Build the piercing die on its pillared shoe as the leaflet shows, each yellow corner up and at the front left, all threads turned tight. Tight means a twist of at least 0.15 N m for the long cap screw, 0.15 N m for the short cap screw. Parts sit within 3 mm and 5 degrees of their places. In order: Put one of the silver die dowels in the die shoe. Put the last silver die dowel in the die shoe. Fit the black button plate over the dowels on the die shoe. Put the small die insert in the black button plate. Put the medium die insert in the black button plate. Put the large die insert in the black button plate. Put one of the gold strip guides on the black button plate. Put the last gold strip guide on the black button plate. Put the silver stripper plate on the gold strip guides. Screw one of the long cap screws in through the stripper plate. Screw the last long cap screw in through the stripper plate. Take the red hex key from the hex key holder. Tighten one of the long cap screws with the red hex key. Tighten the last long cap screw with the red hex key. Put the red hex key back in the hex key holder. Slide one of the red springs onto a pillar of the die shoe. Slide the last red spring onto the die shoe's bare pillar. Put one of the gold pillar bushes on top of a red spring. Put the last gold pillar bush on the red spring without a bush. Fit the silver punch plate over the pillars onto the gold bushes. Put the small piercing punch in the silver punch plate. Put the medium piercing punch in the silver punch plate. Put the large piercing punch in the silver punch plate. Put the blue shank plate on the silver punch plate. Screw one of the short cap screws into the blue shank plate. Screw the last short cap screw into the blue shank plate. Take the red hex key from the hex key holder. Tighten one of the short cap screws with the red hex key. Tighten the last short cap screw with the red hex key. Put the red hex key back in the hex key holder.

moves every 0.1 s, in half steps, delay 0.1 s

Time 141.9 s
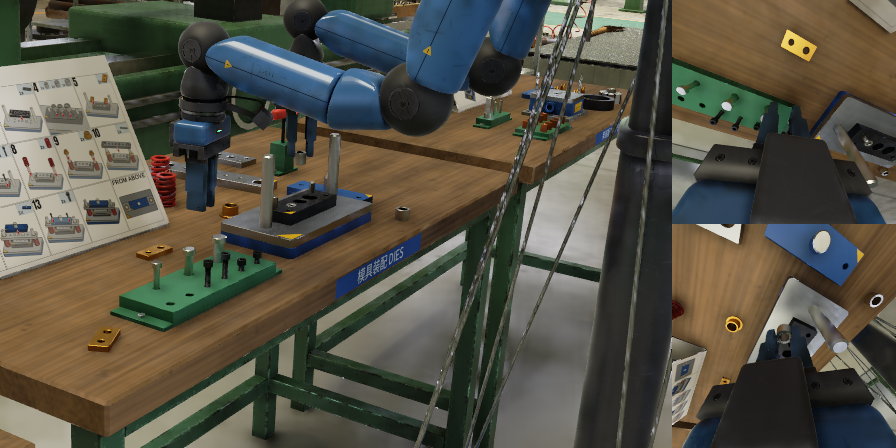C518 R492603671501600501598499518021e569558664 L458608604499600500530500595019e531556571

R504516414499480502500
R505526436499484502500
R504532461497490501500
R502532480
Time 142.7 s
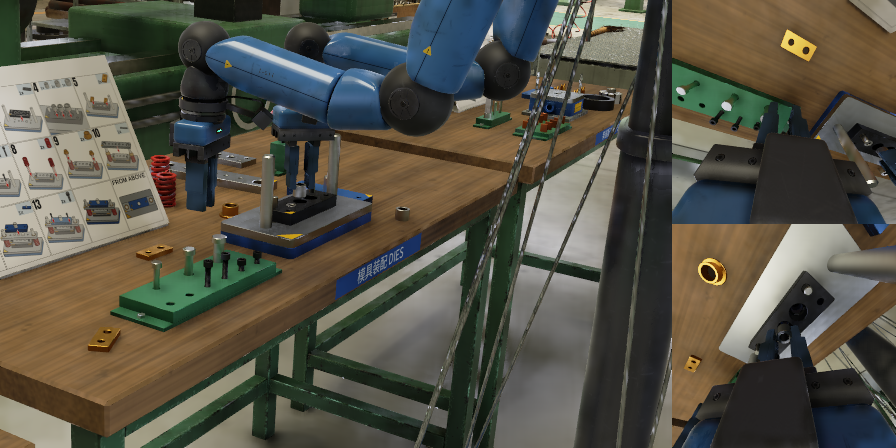C518 R493612653500600500595500532021e572558660 L458608604499600500530500595019e531556571

hold
hold
R500500500
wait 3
R501502498
R504506498
R503512499
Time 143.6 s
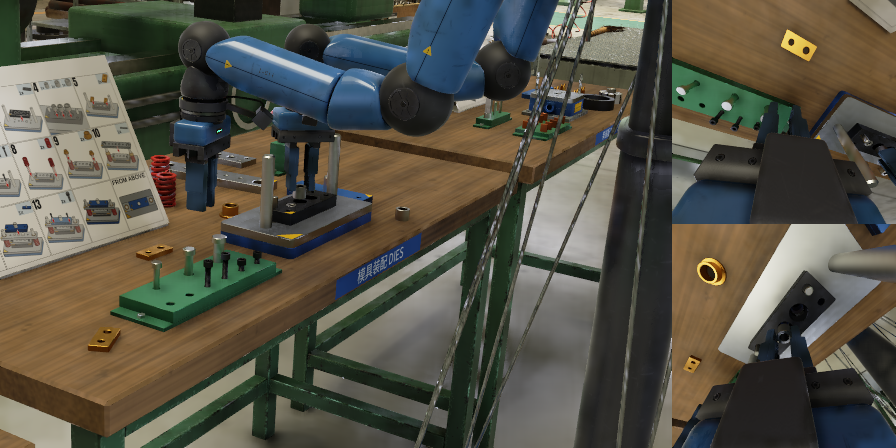C518 R493612653500600500595500532021e572558660 L458608604499600500530500595019e531556571

R500516500
R500520500
R500520500
R501512498
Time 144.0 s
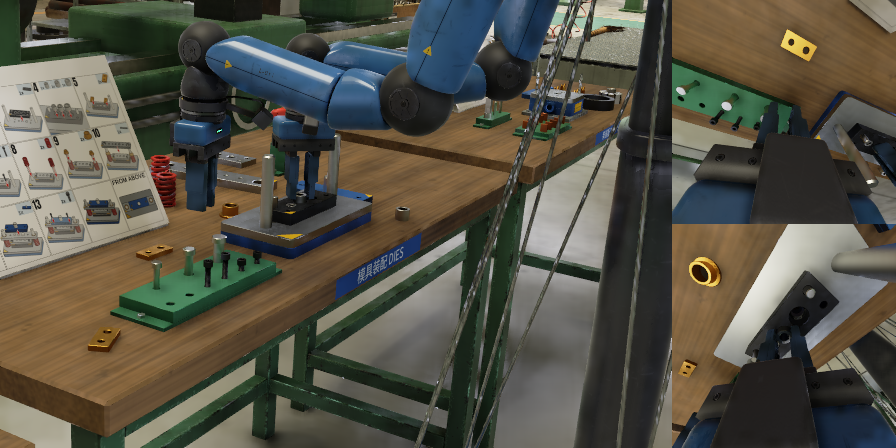C518 R493616653500600500595500532021e573558660 L458608604499600500530500595019e531556571

hold
hold
R500498500500498500510
hold
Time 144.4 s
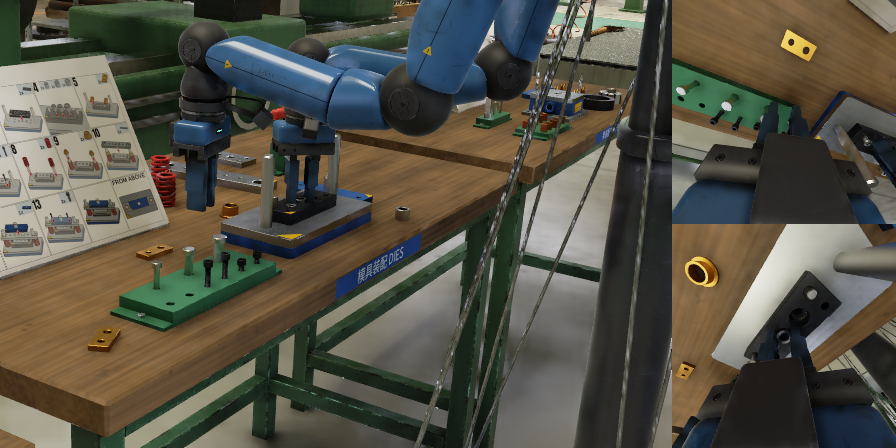C518 R493617653500600500595500532021e573558660 L458608604499600500530500595019e531556571

hold
hold
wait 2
R500490500
R502478501
